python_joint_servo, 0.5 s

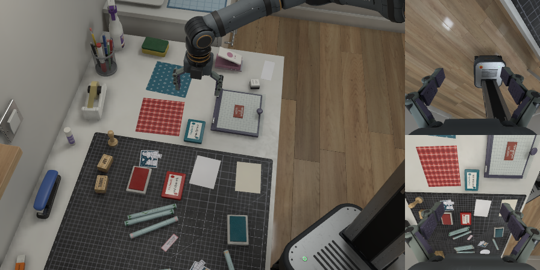R joints -11 68 73 72 -73 -61, 366 -606 221, 0 0 -100, -71 70 0, 106. L joints 22 0 77 0 -99 0, 532 216 192, 0 0 -100, 0 -100 0, 106. Torso joints 906. Camera 871 55 1192, -36 -44 -82, -81 59 4
right.servo_j([-0.198, 1.188, 1.282, 1.256, -1.272, -1.068])
right.gripper.move(0.106)
left.servo_j([0.376, 0.000, 1.345, 0.000, -1.720, 0.000])
left.gripper.move(0.106)
torso.move(0.906)

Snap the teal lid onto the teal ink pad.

right.servo_j([-0.187, 1.173, 1.276, 1.240, -1.276, -1.071])
left.servo_j([0.377, 0.000, 1.335, 0.000, -1.711, 0.000])
torso.move(0.853)
